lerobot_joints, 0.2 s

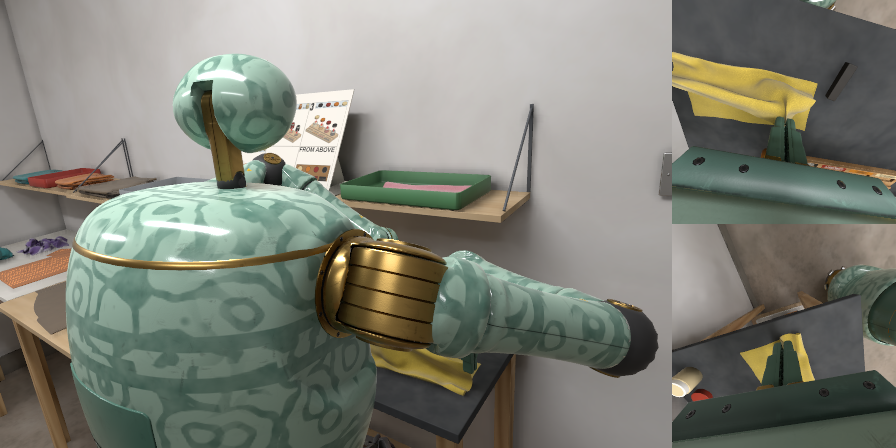R joints 67 40 -78 108 97 -106 14, 442 -171 63, 7 0 -100, -99 8 -7, 2. L joints 107 8 -124 97 107 -67 107, 456 26 93, 15 1 -99, 0 100 1, 2. Torso joints 365. Base. Camera -308 -470 613, 74 61 -28, 61 -79 -9
{"right_j1.pos": 66.8, "right_j2.pos": 40.2, "right_j3.pos": -78.5, "right_j4.pos": 107.9, "right_j5.pos": 97.0, "right_j6.pos": -106.4, "right_j7.pos": 14.2, "right_grip.pos": 2, "left_j1.pos": 107.1, "left_j2.pos": 8.4, "left_j3.pos": -123.7, "left_j4.pos": 97.4, "left_j5.pos": 106.5, "left_j6.pos": -67.3, "left_j7.pos": 107.0, "left_grip.pos": 2, "t1.pos": 364.7, "forward.pos": 0.0, "left.pos": 0.0, "turn_left.pos": 0.0}

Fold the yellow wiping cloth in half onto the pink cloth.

{"right_j1.pos": 67.4, "right_j2.pos": 40.8, "right_j3.pos": -79.2, "right_j4.pos": 109.5, "right_j5.pos": 100.6, "right_j6.pos": -107.8, "right_j7.pos": 14.0, "right_grip.pos": 0, "left_j1.pos": 107.8, "left_j2.pos": 9.0, "left_j3.pos": -122.8, "left_j4.pos": 99.9, "left_j5.pos": 111.1, "left_j6.pos": -68.7, "left_j7.pos": 106.8, "left_grip.pos": 0, "t1.pos": 364.7, "forward.pos": 0.0, "left.pos": -0.2, "turn_left.pos": 0.0}
